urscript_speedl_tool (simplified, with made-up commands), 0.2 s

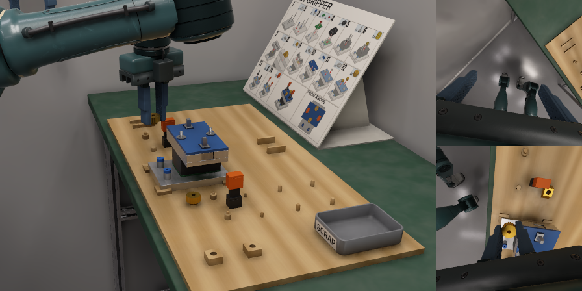R -115 373 990, 0 100 0, 75 0 66, 23. L -402 229 1250, 0 100 0, 82 0 -57, 110. Base. Camera 484, 1 40 92, 100 -1 0

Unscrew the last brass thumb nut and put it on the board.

right: speedl(in_tool([0.057, -0.012, 0.055, 0.00, -0.01, 1.91]), a=5)
right: rq_move(219)
left: speedl(in_tool([0.000, 0.000, 0.000, 0.00, 0.00, 0.00]), a=5)
left: rq_move(0)
set_base([0.000, 0.000, 0.00])
